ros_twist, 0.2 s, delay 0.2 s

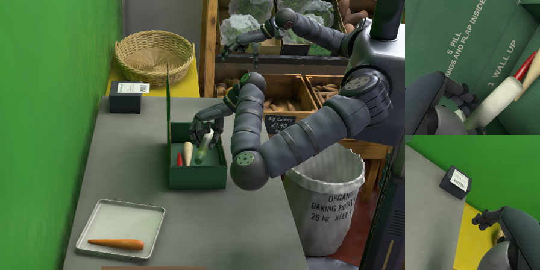R 490 -300 182, 20 4 -98, 96 20 21, 96, tips 15 -12 123, 23 106 124, 6 107 126, -10 40 66, -21 39 60. L 477 187 127, 3 35 -94, -99 -9 -7, 17, tips 15 -30 124, 23 -61 125, 6 -61 125, -10 -43 56, -22 -42 51. Base. Camera 150 1449 954, 22 -82 -52, -96 -29 5

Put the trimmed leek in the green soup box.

right_twist: {linear: {x: 0.000, y: 0.000, z: 0.000}, angular: {x: 0.00, y: 0.00, z: 0.00}}
right_gripper: {position: 0.096}
right_thumb: {thumb_x: 0.000, thumb_y: 0.000, thumb_z: 0.000}
right_index: {index_x: 0.000, index_y: 0.000, index_z: 0.000}
right_middle: {middle_x: 0.000, middle_y: 0.000, middle_z: 0.000}
right_ring: {ring_x: 0.000, ring_y: 0.000, ring_z: 0.000}
right_little: {little_x: 0.000, little_y: 0.000, little_z: 0.000}
left_twist: {linear: {x: 0.016, y: -0.042, z: -0.002}, angular: {x: -0.02, y: 0.01, z: 0.28}}
left_gripper: {position: 0.002}
left_thumb: {thumb_x: 0.005, thumb_y: -0.008, thumb_z: -0.004}
left_index: {index_x: 0.000, index_y: 0.000, index_z: 0.000}
left_middle: {middle_x: 0.001, middle_y: 0.001, middle_z: -0.005}
left_ring: {ring_x: 0.000, ring_y: 0.000, ring_z: 0.000}
left_little: {little_x: 0.000, little_y: 0.000, little_z: 0.000}
cmd_vel: {linear: {x: 0.000, y: 0.000}, angular: {z: 0.00}}
